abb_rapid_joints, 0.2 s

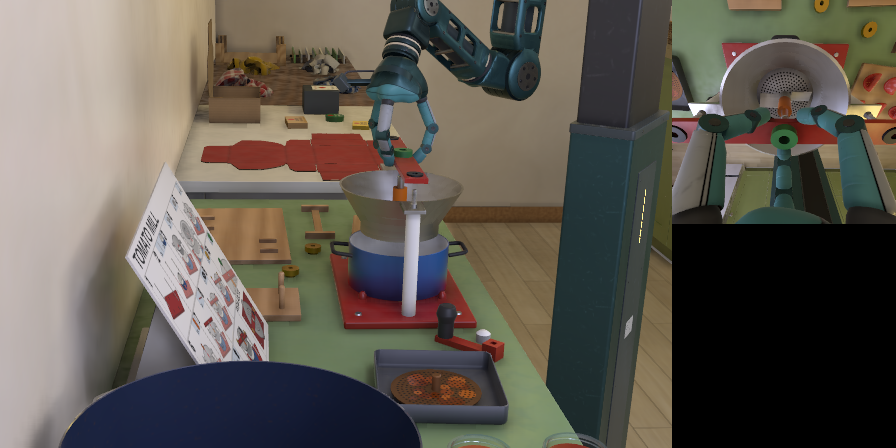R joints -68 -3 128 19 -89 157, 162 302 1002, -2 -1 -100, 11 -99 0, 42, tips 0 -27 151, 23 13 151, -30 17 153. Torso joints 820. Base. Camera -557 1666 1356, 50 -82 -30, -85 -53 2
MoveAbsJ [-67.8,-3.1,128.0,18.8,-89.2,157.5], vmax, fine, tool0;
g_MoveTo 42.2;
Set_thumb [0.0,-27.4,151.1];
Set_index [22.7,13.1,150.9];
Set_middle [-29.9,17.2,153.1];
Set_torso [820.1];
Set_base [0.0,0.0,0.0];

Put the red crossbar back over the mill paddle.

MoveAbsJ [-67.8,-3.7,127.1,18.8,-87.6,156.9], vmax, fine, tool0;
g_MoveTo 27.6;
Set_thumb [0.0,-23.1,149.7];
Set_index [15.7,9.5,148.5];
Set_middle [-16.1,9.4,147.7];
